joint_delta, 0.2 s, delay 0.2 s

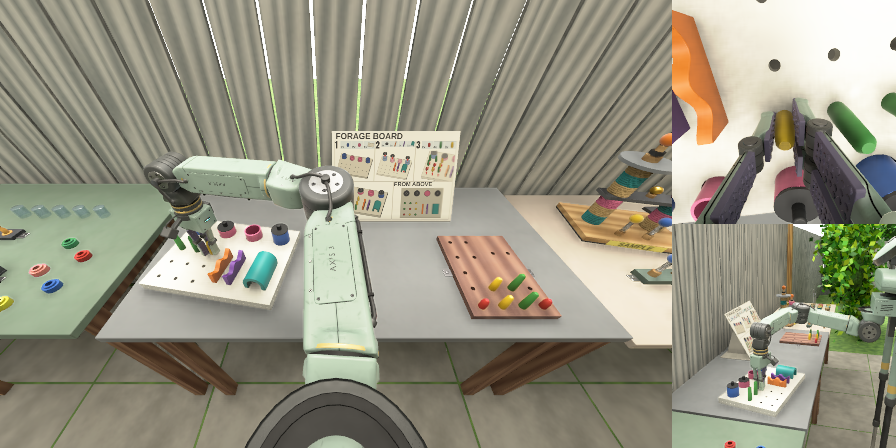R joints 3 101 -93 82 -79 88 -82, 687 361 50, 0 0 -100, 34 94 0, 15. Torso joints 617. Base. Head 0 42. Camera 239 0 552, 74 0 -67, 0 -100 0

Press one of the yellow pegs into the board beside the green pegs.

R500500501500500501500514 B500500500 E501500
